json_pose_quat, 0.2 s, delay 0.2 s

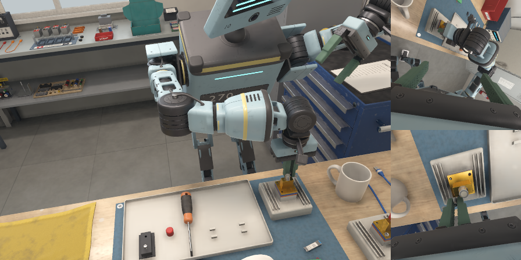R 491 49 95, 0 1 -100, -4 -100 -1, 8. L 403 173 363, 16 -69 -71, 17 -69 70, 110. Base. Camera 1041 -293 740, -78 11 -61, 20 98 -7
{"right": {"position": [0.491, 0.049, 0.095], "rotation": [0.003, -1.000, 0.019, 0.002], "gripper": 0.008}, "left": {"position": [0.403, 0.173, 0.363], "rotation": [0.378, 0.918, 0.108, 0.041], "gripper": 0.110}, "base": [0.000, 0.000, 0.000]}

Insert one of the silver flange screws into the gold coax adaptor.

{"right": {"position": [0.499, 0.049, 0.098], "rotation": [0.003, -1.000, 0.019, 0.003], "gripper": 0.006}}
